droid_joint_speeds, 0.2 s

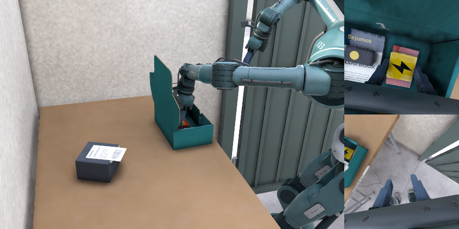R joints 127 36 -115 123 93 -70 83, 418 -119 226, 35 0 -94, 0 -100 0, 41. L joints 87 18 -109 64 82 -73 98, 598 153 30, 16 18 -97, 74 -67 0, 55. Torso joints 391. Base. Camera -23 1334 756, 42 -78 -47, -88 -48 1

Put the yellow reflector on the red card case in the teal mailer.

[0.00, 0.00, 0.00, 0.00, 0.00, 0.00, 0.00, 0.62, -0.02, -0.01, 0.00, -0.01, -0.01, 0.01, -0.01, 0.36, 0.000, 0.000, 0.000, 0.00]
